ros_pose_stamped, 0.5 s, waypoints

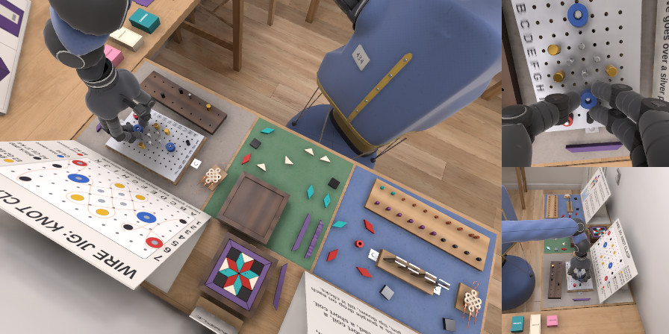R 819 -142 54, 0 0 -100, 93 37 0, 10, tips 0 -17 176, 15 16 178, -15 16 177. Base. Camera 757 255 634, -22 -26 -94, -86 50 6
pose: {position: {x: 0.8193, y: -0.1422, z: 0.0540}, orientation: {x: 0.560, y: 0.829, z: 0.000, w: 0.002}}
gripper: {position: 0.0103}
thumb: {thumb_x: 0.0000, thumb_y: -0.0169, thumb_z: 0.1759}
index: {index_x: 0.0152, index_y: 0.0161, index_z: 0.1778}
middle: {middle_x: -0.0152, middle_y: 0.0158, middle_z: 0.1774}
base: {forward: 0.0000, left: 0.0000, turn_left: 0.000}

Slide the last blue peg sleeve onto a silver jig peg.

pose: {position: {x: 0.8193, y: -0.1427, z: 0.0446}, orientation: {x: 0.559, y: 0.829, z: -0.002, w: 0.001}}
gripper: {position: 0.0000}
thumb: {thumb_x: 0.0000, thumb_y: -0.0121, thumb_z: 0.1742}
index: {index_x: 0.0152, index_y: 0.0110, index_z: 0.1763}
middle: {middle_x: -0.0152, middle_y: 0.0116, middle_z: 0.1762}
base: {forward: 0.0000, left: 0.0000, turn_left: -0.001}
